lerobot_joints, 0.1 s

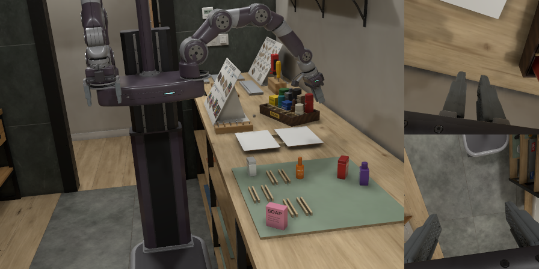R joints -5 -14 31 121 0 41 5, 306 -166 316, 0 0 -100, 0 100 0, 94. L joints 94 46 27 66 -1 18 1, 21 750 154, -3 37 -93, -100 -8 0, 20. Torso joints 863. Base. Camera 1823 11 705, -93 10 -34, 13 99 -7
{"right_j1.pos": -5.0, "right_j2.pos": -13.6, "right_j3.pos": 31.2, "right_j4.pos": 121.5, "right_j5.pos": 0.0, "right_j6.pos": 41.0, "right_j7.pos": 4.9, "right_grip.pos": 100, "left_j1.pos": 93.9, "left_j2.pos": 46.4, "left_j3.pos": 27.3, "left_j4.pos": 66.2, "left_j5.pos": -1.0, "left_j6.pos": 18.1, "left_j7.pos": 1.4, "left_grip.pos": 21, "t1.pos": 862.6, "forward.pos": 0.0, "left.pos": 0.0, "turn_left.pos": 0.0}

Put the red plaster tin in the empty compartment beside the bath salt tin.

{"right_j1.pos": -4.9, "right_j2.pos": -13.6, "right_j3.pos": 31.2, "right_j4.pos": 121.5, "right_j5.pos": 0.1, "right_j6.pos": 41.0, "right_j7.pos": 4.9, "right_grip.pos": 100, "left_j1.pos": 87.9, "left_j2.pos": 46.7, "left_j3.pos": 27.1, "left_j4.pos": 65.9, "left_j5.pos": -1.6, "left_j6.pos": 18.3, "left_j7.pos": 2.4, "left_grip.pos": 21, "t1.pos": 862.6, "forward.pos": -0.1, "left.pos": 0.0, "turn_left.pos": 0.0}
